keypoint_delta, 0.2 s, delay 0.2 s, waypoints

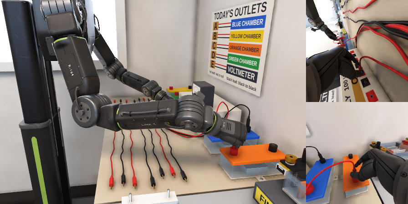R 242 290 577, 35 71 61, 91 -11 -40, 8, tips 13 25 104, 13 55 106, 6 36 59, -8 34 53, -18 33 46. L 134 365 969, 83 56 7, -8 0 100, 8, tips 14 -25 104, 13 -54 105, 6 -37 58, -8 -35 52, -18 -33 47. Base. Camera 410, 0 30 95, 100 0 0

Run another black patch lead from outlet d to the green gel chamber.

R489465507501520475501516477t500499500i500500500m500500503r500500502l500500504 L472469503490504526499504518t500500500i500500500m500500503r500500501l500500501 B500500500
